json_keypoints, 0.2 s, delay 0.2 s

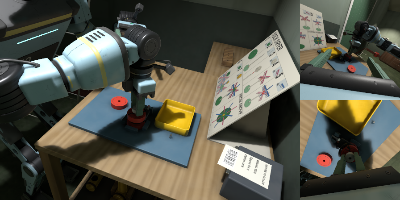R 575 -44 916, 0 0 -100, 76 -65 1, 26. L 459 168 1031, 60 -80 -7, -78 -60 15, 110. Camera 774 -502 1317, -27 76 -59, 91 40 10
{"right": {"points": [574.6, -43.3, 1035.5, 557.7, -28.6, 915.4, 592.8, -58.6, 915.6]}, "left": {"points": [387.1, 264.0, 1039.2, 407.9, 129.1, 1040.5, 509.9, 207.4, 1021.2]}}

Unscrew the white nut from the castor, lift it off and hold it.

{"right": {"points": [574.6, -43.3, 1035.5, 552.0, -23.7, 915.3, 598.5, -63.4, 915.7]}, "left": {"points": [387.0, 264.1, 1039.3, 407.8, 129.2, 1040.5, 509.8, 207.4, 1021.3]}}
